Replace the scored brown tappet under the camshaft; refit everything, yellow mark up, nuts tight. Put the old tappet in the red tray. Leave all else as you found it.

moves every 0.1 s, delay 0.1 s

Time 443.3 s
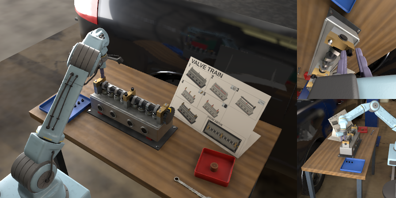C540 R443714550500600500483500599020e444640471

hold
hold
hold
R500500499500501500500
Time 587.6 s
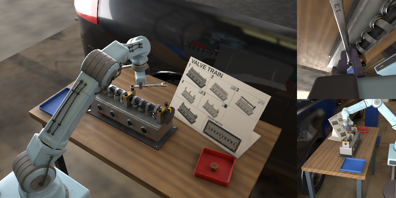C540 R490711527501600501511501401012e460637454

R498489488501525502500
R493492477503537502500
R487496469503545502500
R482501466504549503500e478474474
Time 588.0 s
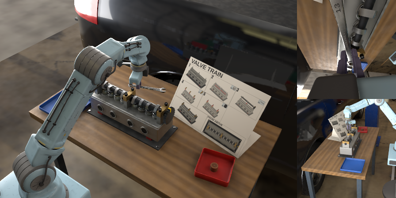C540 R488707520500600503467503406012e457632450

R480505469504548502500e477477476
R484509477503541501500
R489512487503531501500
R495511495502518501500
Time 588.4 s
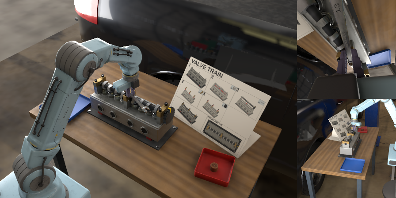C540 R480711509501600509414506449012e446621440

R499504498500507500500
hold
R500499500500500500500
hold
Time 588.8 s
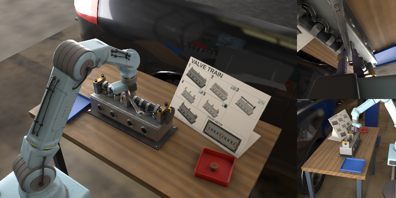C540 R479712508502600509411506455012e445621440

hold
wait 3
R500501499500500499500
R499502498500501498500
R499503498
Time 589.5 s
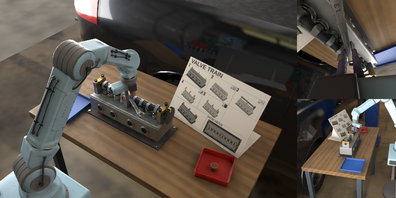C540 R479712508502600510411507455012e445621440

R500503499500500499500
R501502501
R500501503499500500500
R500501502496500500500
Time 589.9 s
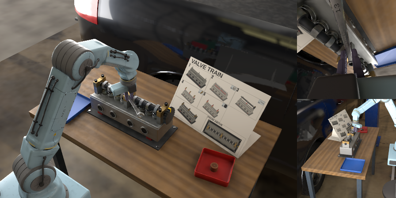C540 R479713508504600509411507455012e445621441

R500501501493500500500
R500503500493500500500
R500505500495500500500
hold
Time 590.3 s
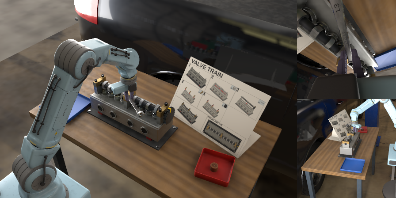C540 R479715508504600500411503455012e445623444

R500501500499500500500
R500499500
hold
R499499499500503500500
R495500497500516500500
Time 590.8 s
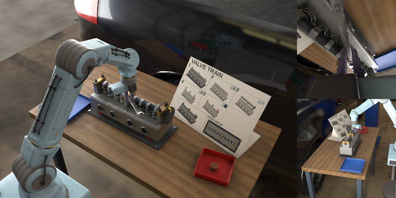C540 R479715508503600499411503455012e445623445

R491500496500530500500
R489500496500535500500
R488500497500536500500
R485500499501536500500
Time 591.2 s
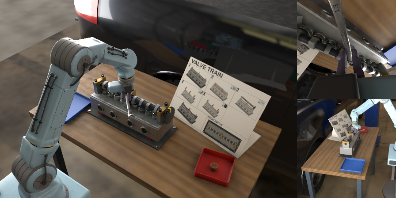C540 R476715506503600498400503495012e440621446

R483500501501536501500e490497502
R482500504500535501500
R482500507500533502500
R484500508501526502500e485499510
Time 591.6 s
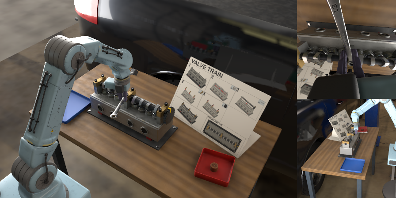C540 R472715506503600497408504539012e436620447

R485500509501520502500e481500513
R486501510501518501500e476501517
R486501512501518501500e471503521
R486500513501518502500e468506523
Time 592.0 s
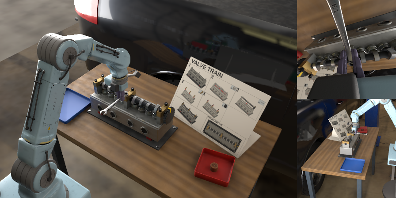C540 R469715507502600496424504565012e429620452

R486501515502519502500e467509525
R486501517502519501500e467511526
R487501520502520501500e466515529
R487500522502521501500e466519530
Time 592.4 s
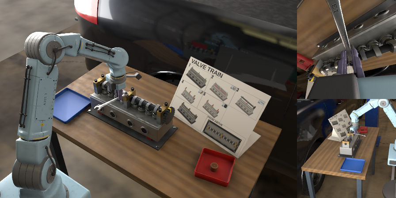C540 R467715509501600495447505585012e412625465

R489500523503518501500e471519527
R490500523504514501500e478516521
Re489509511
hold
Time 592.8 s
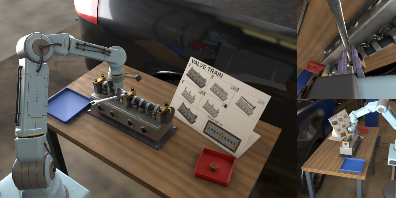C540 R466715510500600493466506594012e404630473

hold
R497500509504495502500e499499499
R500500500504490502500e499497497
R500500498503491501500
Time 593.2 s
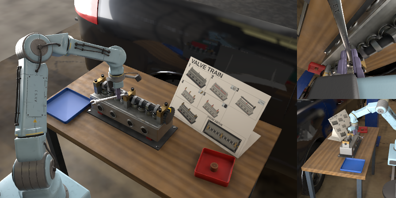C540 R466715511500600494465505594012e403631473

R499500499501495501500
hold
hold
R499496500
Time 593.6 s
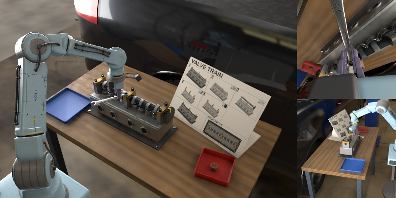C540 R466715510499600496458503591012e403630473

R499491500e495501500
R500489500e493502501
R500490500500498500500e495500500
R503490496500487500500
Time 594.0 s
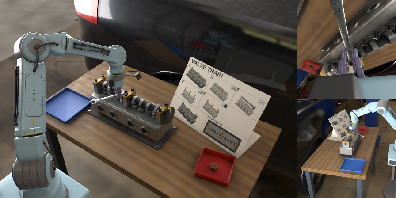C540 R466712510499600497458503591012e402630473

R505490493500473500500
R508490492500461499500
R510489494500453499500
R511490498500451500500
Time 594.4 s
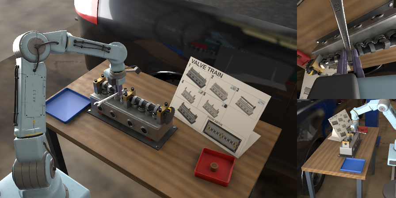C540 R468707507502600497422503562012e407624465

R511491502500450500500
R508493506500450499500
R506495510501449499500
R504498514500450500500
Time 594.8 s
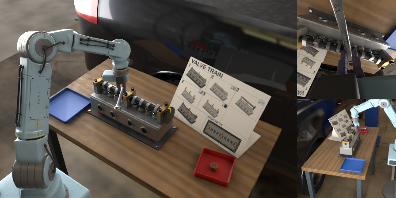C540 R472704508504600499400504500012e412621460

R502499518500449500500
R499500521501449500500
R496500523501449500500
R493500525500449500500
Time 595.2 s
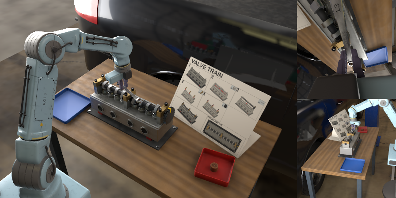C540 R473703516503600503428504431012e419622459

R490500525500449500500
R487500525500450501500
R484500525500450501500
R480501525500449501500
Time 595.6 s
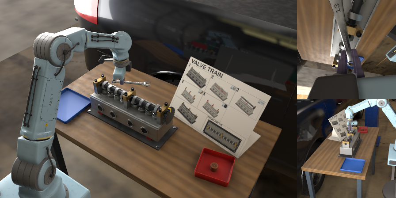C540 R469703526499600505496505400012e425624461

R478500523501449501500
R476500521500450500500
R473500519500450500500
R471500516500449501500
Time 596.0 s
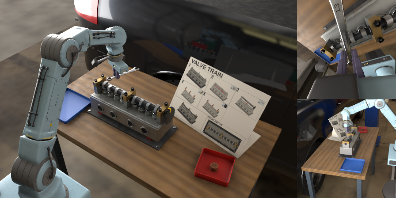C540 R458703538495600502573505432012e428629466

R471500513499449501500
R471500510499450500500
R470500507500450500500
R471500503500449500500
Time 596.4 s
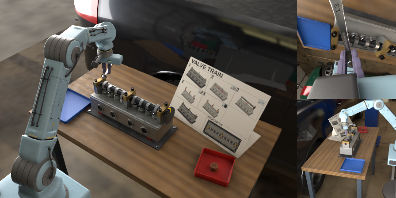C540 R447704543494600497600506492012e428630469

R473500500499450500500
R475501498499449500500
R478501496499449500500
R482502494499450500500
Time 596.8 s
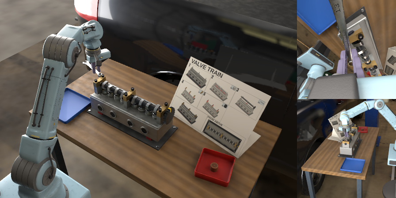C540 R434704543499600492570506572012e426630468

R486504492499450500500
R491506489499449500500
R496508488500450499500
R500510488500450499500
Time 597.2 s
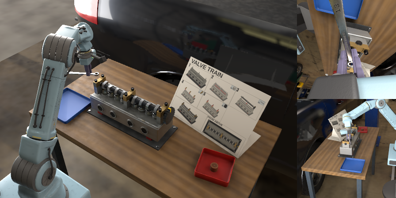C540 R429706540505600492510507599012e427628466

R504511489499452499500
R506512491499459500500
R506511494500471500500e513500494
R504506497500485500500
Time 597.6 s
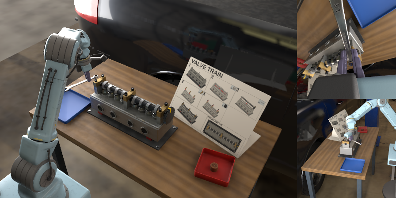C540 R430711535510599498439508579012e432626461

R501502499500495500500
hold
hold
hold
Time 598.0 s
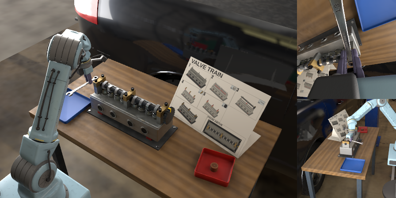C540 R431712534511599499433508574012e433626461

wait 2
R499501499499499500500
R498502499499499499500
R498503499
hold
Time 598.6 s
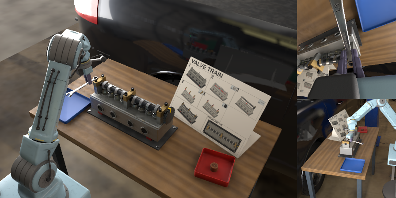C540 R430713534512599498432509573012e432627462

R502502500
R503502501
R502501500499500503500
R501500500498501507500
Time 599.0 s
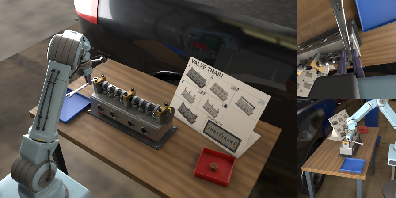C540 R430713534510599498432508573012e433627462

R500503500498501507500
R500505500498501505500
hold
R500501500500500501500
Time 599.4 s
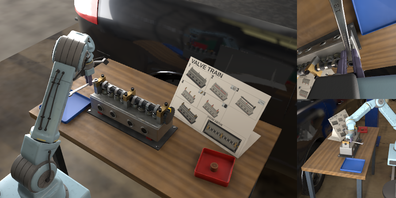C540 R430715534502600495432505573012e436629462

hold
hold
R496500503500516500500
R493500507500531500500
R493500510500537500500
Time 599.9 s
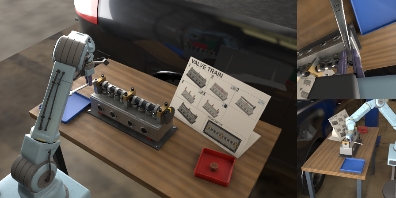C540 R430715535501600496439504579012e436629463

R494500511500537500500
R495500513500537500500
R497500516501536500500
R500500517501534500500
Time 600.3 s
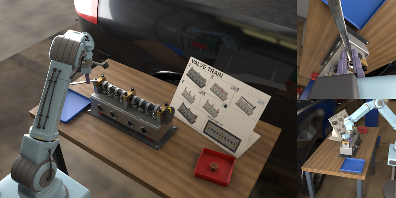C540 R427715539499600494487505599012e432630467

R502500519501533500500
R505500520502532500500
R508500520503530499500
R510500520503529499500
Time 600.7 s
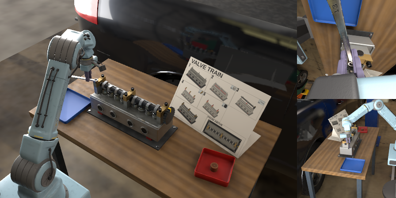C540 R427715544495600494539507592012e429633472

R513500519503527498500
R515500519503525498500
R517500518503523498500
R518500516504520497500
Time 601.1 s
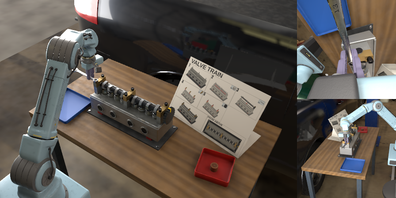C540 R428715547493600495570509571012e428635474

R518500515504516497500
R517499513504510497500
hold
hold
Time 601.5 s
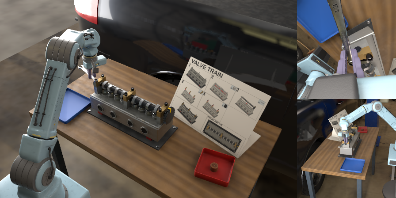C540 R429715548492600496581509558011e427635475

R507500505503496497500
R500499499504490497500
R499500498503491498500
R500500498501495499500
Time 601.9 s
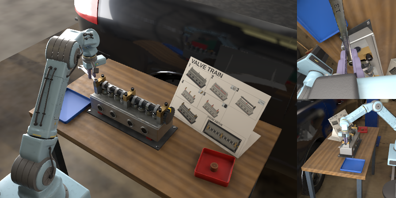C540 R429715548494600498577506563012e427634473

hold
hold
R501495499
R500491499
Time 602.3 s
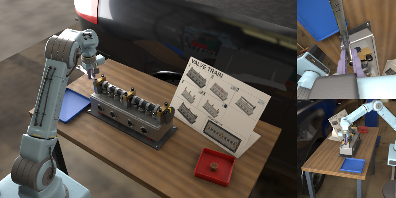C540 R429715548495600498575505566012e427633473

R500488500
R502488502500501500500
R510487513497508500500
R517489524494515499500
